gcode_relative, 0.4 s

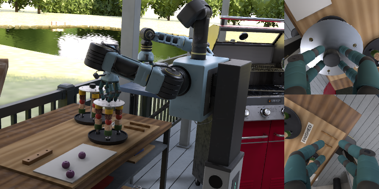R 437 -251 282, 0 0 -100, -82 -57 0, 27, tips 19 -22 131, 19 22 131, -19 22 131, -19 -22 131. L 453 53 215, 0 0 -100, 95 -32 0, 27, tips 19 22 131, 19 -21 131, -19 -21 131, -19 22 131. Base. Camera -467 1403 639, 47 -85 -24, -87 -50 6

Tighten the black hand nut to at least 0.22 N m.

T1 G91 G1 X0.0 Y0.0 Z0.0 A0.0 B0.0 C0.0 S27.3
T2 G91 G1 X-0.5 Y0.0 Z0.6 A0.0 B-0.2 C48.8 S20.7
T2 M100 (thumb) 0.0 -4.0 0.0
T2 M100 (index) 0.0 5.2 0.2
T2 M100 (middle) 0.0 4.5 0.1
T2 M100 (ring) 0.0 -4.6 -0.3
